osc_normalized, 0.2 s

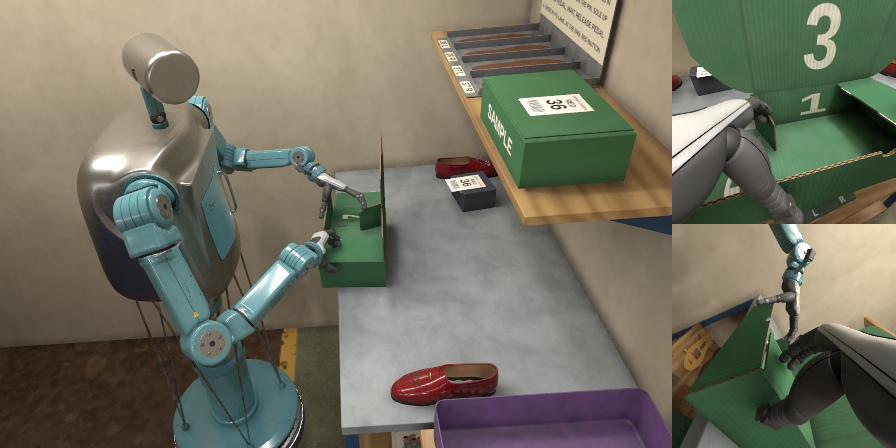R 413 -11 946, 46 31 -84, 7 92 38, 65, tips 15 7 125, 22 87 126, 4 87 125. L 426 221 924, 0 -64 -77, -100 2 -2, 96, tips -4 9 121, 22 -132 105, 5 -128 109. Base. Camera 485 -1147 1901, -4 80 -60, 100 -1 -8

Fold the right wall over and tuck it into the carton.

[0.011, 0.012, -0.021, -0.122, 0.158, 0.046, -0.35, 0.000, 0.000, 0.000, 0.000, 0.000, 0.000, 0.000, 0.000, 0.000, 0.000, 0.000, 0.000, 0.000, 0.000, 0.000, -1.00, 0.000, 0.000, 0.000, 0.000, 0.000, 0.000, 0.000, 0.000, 0.000, 0.000, 0.000, 0.000]
